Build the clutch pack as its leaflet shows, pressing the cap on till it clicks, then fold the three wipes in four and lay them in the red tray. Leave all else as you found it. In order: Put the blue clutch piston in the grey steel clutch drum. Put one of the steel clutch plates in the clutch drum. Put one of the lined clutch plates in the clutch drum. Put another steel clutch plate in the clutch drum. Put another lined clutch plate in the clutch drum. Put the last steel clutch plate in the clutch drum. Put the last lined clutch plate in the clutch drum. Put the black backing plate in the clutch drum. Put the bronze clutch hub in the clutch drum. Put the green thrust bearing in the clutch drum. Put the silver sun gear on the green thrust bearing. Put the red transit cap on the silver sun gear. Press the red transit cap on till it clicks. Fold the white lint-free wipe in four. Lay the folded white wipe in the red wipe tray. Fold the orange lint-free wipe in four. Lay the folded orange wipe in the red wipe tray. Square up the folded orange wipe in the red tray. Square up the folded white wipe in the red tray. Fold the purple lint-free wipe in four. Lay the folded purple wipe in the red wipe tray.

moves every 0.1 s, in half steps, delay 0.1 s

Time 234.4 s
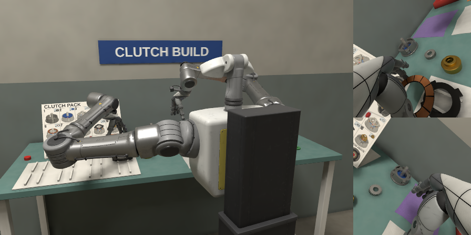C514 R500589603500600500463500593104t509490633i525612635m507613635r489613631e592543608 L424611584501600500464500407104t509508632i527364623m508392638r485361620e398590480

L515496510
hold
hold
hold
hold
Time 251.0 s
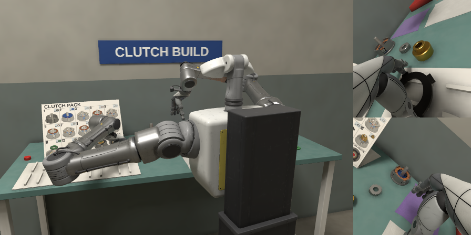C514 R500589603500600500463500593104t509490633i525612635m507613635r489613631e592543608 L427637573501600501448502415104t509510632i528359619m509374635r484355616e400601467

L501490499
L501486499
L501482499
L504482499
L504484499
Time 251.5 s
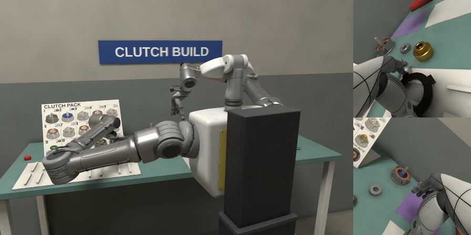C514 R500589603500600500463500593104t509490633i525612635m507613635r489613631e592543608 L427634573500600501448501415104t509511632i528359619m509375635r484355616e399600467

L503486500
hold
L501494499
hold
hold
hold
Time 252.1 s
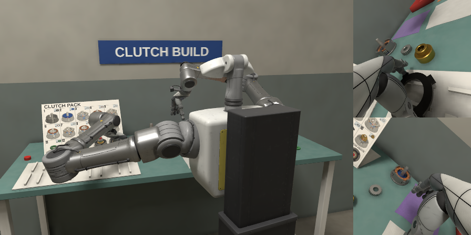C514 R500589603500600500463500593104t509490633i525612635m507613635r489613631e592543608 L427633573500600501448501415104t509511632i528359619m509375635r484355616e399599468

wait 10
L504490502
L507482504
L510470510
L512458516
L516444526
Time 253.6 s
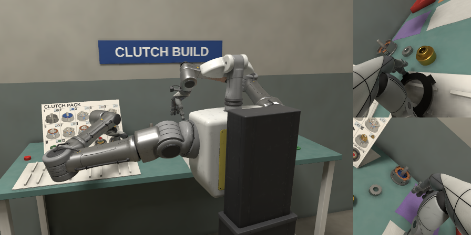C514 R500589603500600500463500593104t509490633i525612635m507613635r489613631e592543608 L428629575500600501448501415104t509511632i528359619m509375635r484355616e399598471

L522436534
L529440550501500499500
L537450564
L541464574503500497500
L543472577
